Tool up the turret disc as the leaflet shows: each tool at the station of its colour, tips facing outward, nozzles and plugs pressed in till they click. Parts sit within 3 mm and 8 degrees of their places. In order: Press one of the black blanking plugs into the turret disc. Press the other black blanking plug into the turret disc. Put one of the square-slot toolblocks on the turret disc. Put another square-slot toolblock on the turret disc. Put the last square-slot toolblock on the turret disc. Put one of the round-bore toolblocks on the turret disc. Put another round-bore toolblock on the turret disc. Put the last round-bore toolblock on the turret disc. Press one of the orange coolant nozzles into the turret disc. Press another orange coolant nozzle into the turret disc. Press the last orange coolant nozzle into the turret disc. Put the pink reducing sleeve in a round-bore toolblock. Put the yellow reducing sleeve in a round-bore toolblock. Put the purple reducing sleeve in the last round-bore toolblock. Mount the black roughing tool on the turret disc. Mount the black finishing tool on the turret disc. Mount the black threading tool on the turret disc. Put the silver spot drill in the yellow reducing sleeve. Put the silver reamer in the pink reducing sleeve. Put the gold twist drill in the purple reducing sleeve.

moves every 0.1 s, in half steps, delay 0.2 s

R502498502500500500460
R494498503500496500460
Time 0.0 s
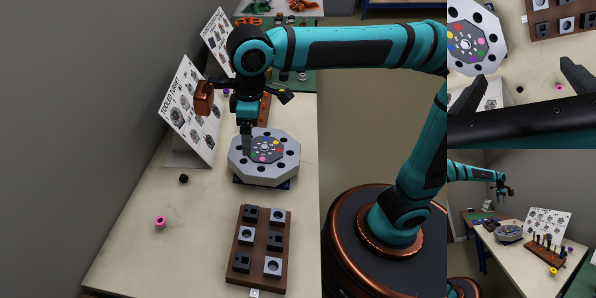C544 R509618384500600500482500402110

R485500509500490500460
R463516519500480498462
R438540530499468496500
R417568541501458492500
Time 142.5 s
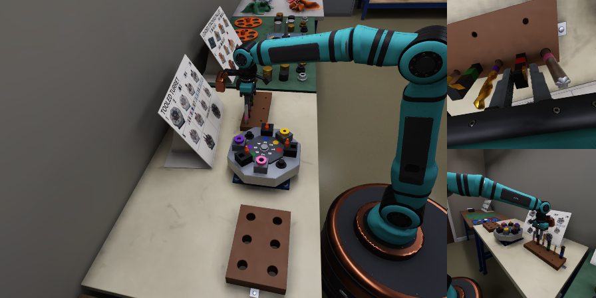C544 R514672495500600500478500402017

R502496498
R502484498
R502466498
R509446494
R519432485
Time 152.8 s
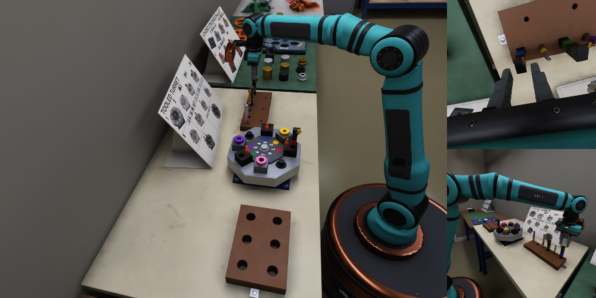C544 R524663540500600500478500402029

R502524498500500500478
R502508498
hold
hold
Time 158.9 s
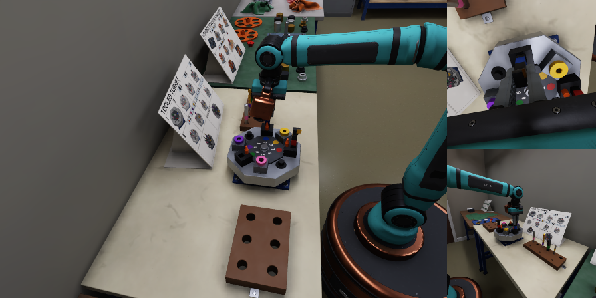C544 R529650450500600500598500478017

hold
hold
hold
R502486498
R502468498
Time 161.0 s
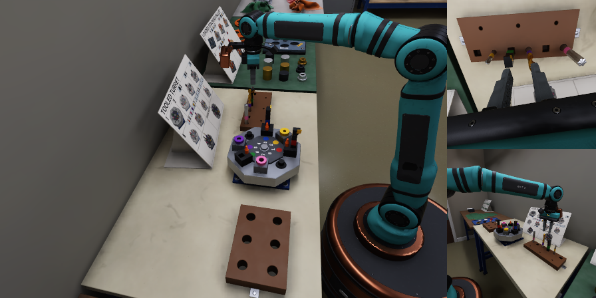C544 R519654515500600499486499401029

R499530506
hold
hold
hold
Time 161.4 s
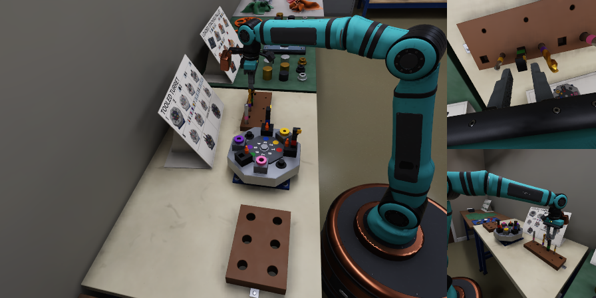C544 R519661518500600500478500402029

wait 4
R501496496
hold
hold
hold
R502516500
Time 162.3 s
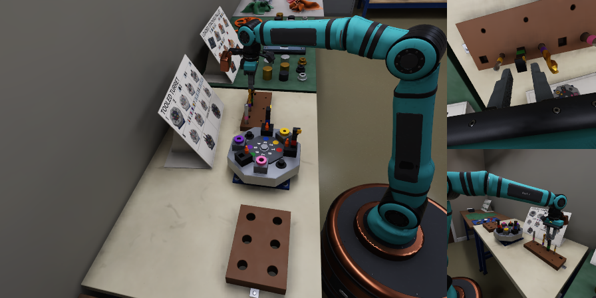C544 R519661518500600500478500402029

R500534500
R500552500
R500552498
R502540498
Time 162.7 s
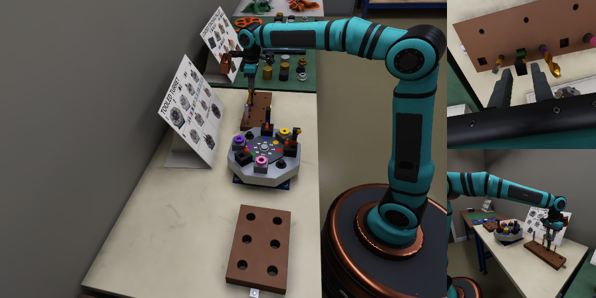C544 R519665518500600500478500402029

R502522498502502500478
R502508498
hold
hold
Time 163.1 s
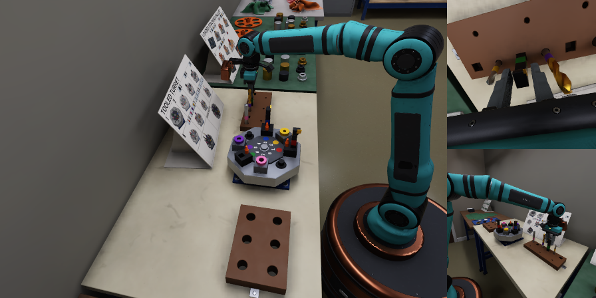C544 R519672518500600500478500403018

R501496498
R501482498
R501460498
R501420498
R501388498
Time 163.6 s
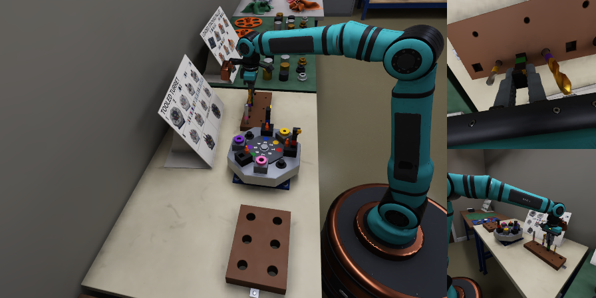C544 R519671518500600501477501403017

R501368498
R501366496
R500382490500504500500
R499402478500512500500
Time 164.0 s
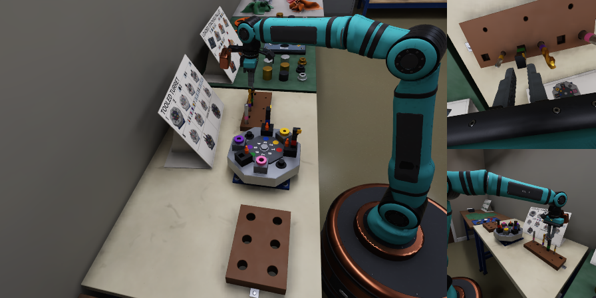C544 R519655518500600501477501403018

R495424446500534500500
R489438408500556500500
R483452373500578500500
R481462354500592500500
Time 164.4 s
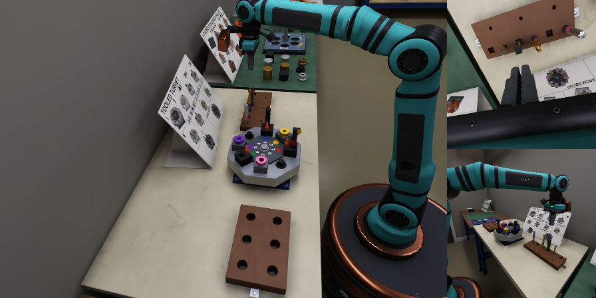C544 R518637514500600501470501405003

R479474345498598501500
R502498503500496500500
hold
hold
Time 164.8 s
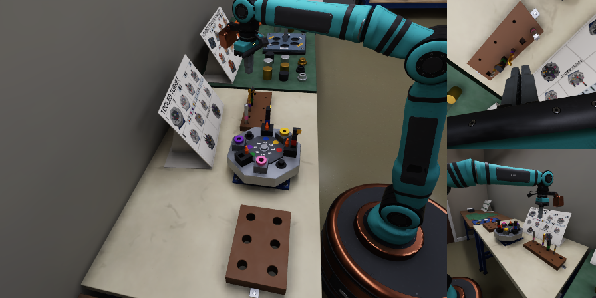C544 R515630491500600501426501432003

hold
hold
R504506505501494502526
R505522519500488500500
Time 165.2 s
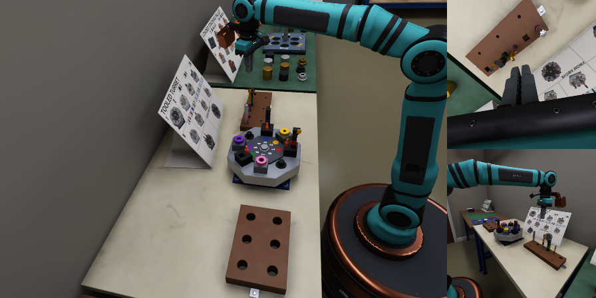C544 R516631499500600500439501421003

R507548540500476500500
R510570555500464500500
R513590566500456500500
R514598571500454500500
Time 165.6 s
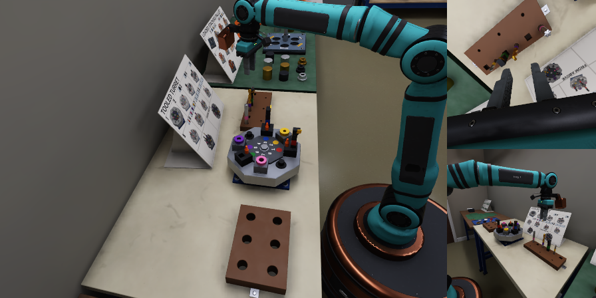C544 R516635501500600501444501417029

R513592563500460500500
R509580548501468502500
R508558529503478501500
R506538515
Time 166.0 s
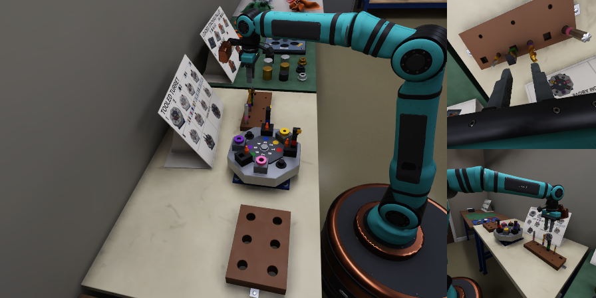C544 R518652514500600500468500405029

R503518505
R502506500500498500500
hold
hold
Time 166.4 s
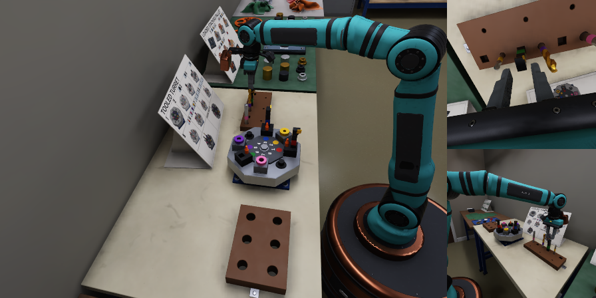C544 R519660518500600501478501403029

hold
R500516498500502500500
R500534498
R500552498
R502552500
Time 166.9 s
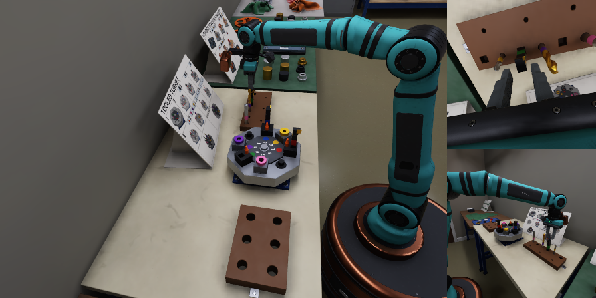C544 R519661518500600501478501402029

R502540498
R502524498500500500478
hold
hold
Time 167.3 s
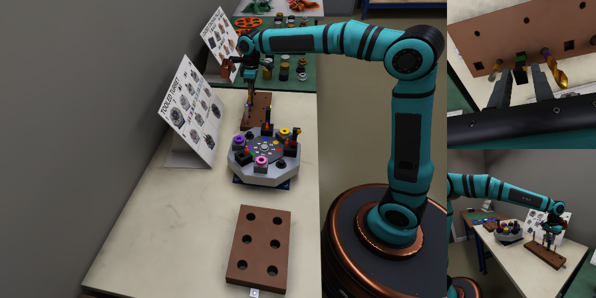C544 R519670518500600500478500403029

hold
R502496500
R502482498
R502460498
R503420497
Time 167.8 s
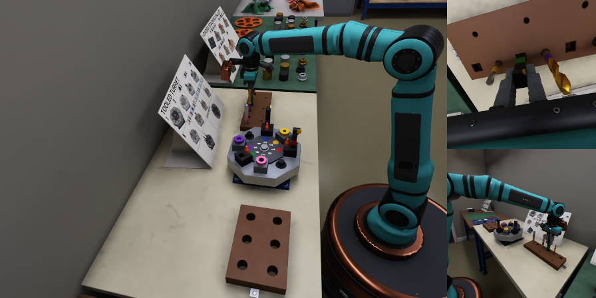C544 R519672518500600500478500403017

R502388498
R502366498
R501364496
R500380490500504500500
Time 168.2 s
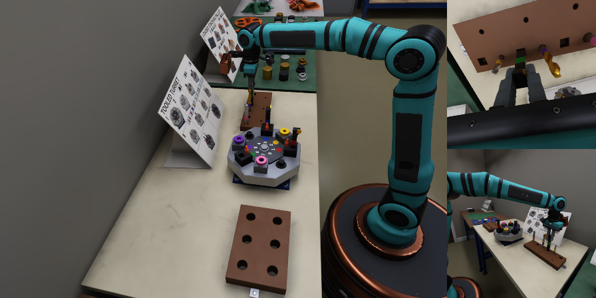C544 R519661518500600500478500403017

R499400478500512500500
R493422444500534500500
R489436408500558500500
R485450373501580502500
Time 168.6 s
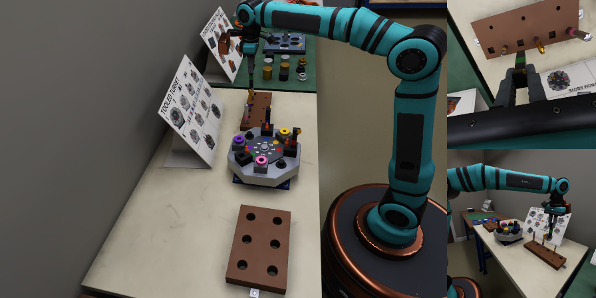C544 R519640517500600500475500403017

R481462356501590502500
R481472346501596502500
R478480343500600500500
R479486342500602500500
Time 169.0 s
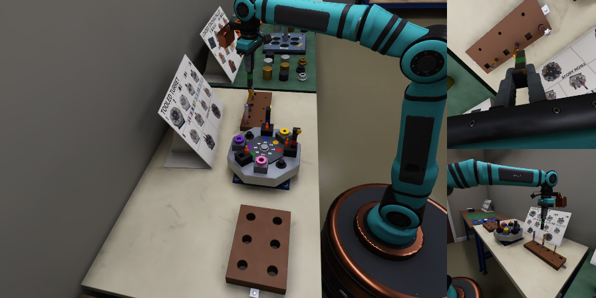C544 R516631497500600501437500422017

R478490341499602502500
R480494341499600502500
R480498339498600501500
R480502341498600500500
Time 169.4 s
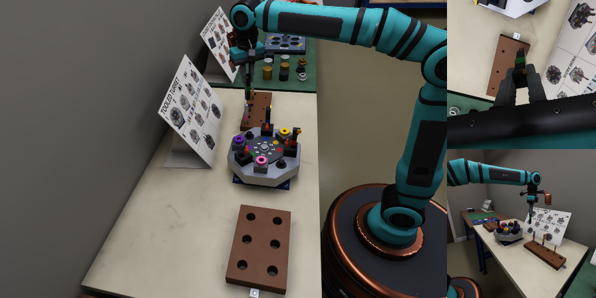C544 R512628470500600501404500473017

R478508343498602500500
R479512345498598500500
R479516352498594501500
R483522370498582501500
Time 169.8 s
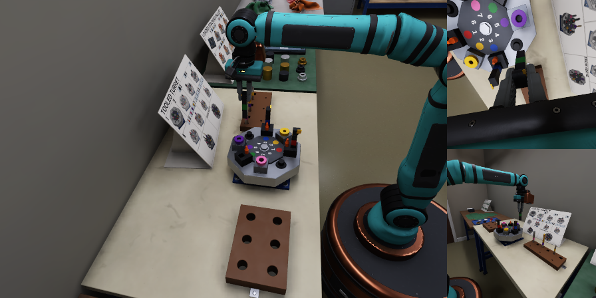C544 R508629442500600501406499534017

R484530394498568501500
R491538428499548501500
R496546458497528500500
R498546482498512499500
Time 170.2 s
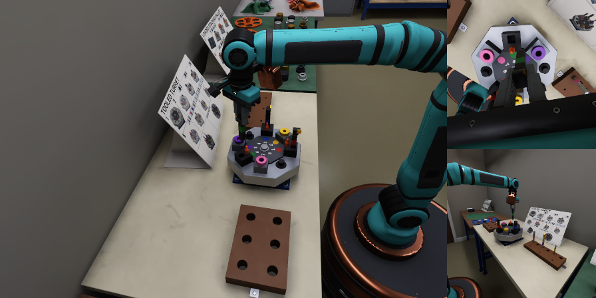C544 R504633418500600501436499577017

R499538494
R501522498500502500500
hold
hold
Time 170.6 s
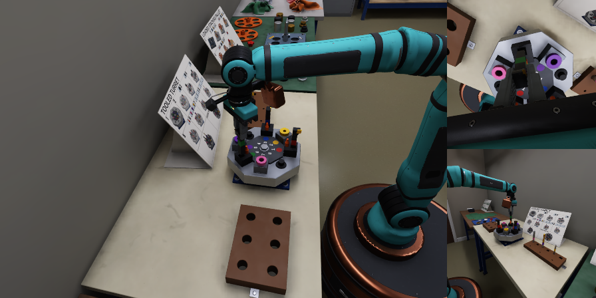C544 R503641413500600501446500584017

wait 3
R502496501
R502498504
hold
hold
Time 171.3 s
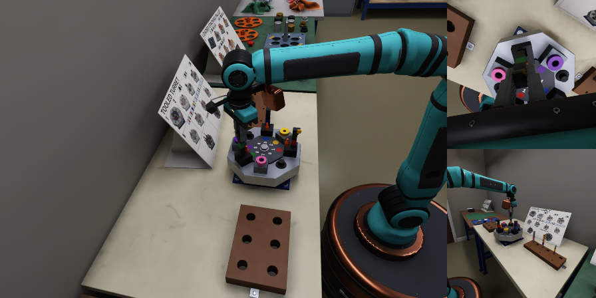C544 R503643413500600501447499585017

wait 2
R502500501
R500504500
R500508500
R500510500
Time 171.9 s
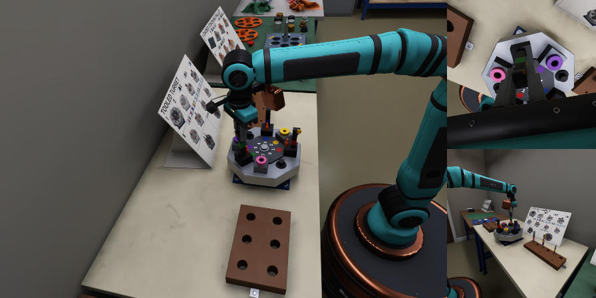C544 R503643413500600501447499585017

R502510501
R503508499
R503508499
R503508499
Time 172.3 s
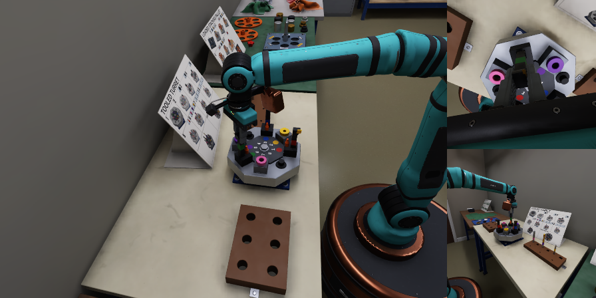C544 R503645413500600501447499585017

R502508501
R502508501
R502508501
R503510499
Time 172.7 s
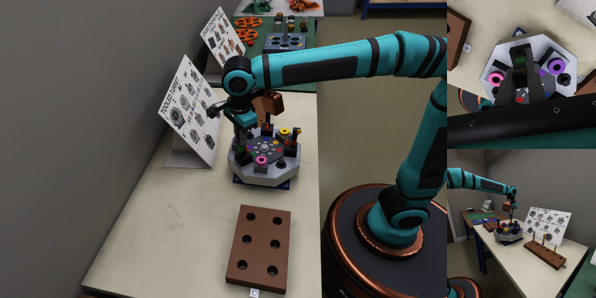C544 R503647413500600501447499585017

R503510499
R503508499
R502504501
hold
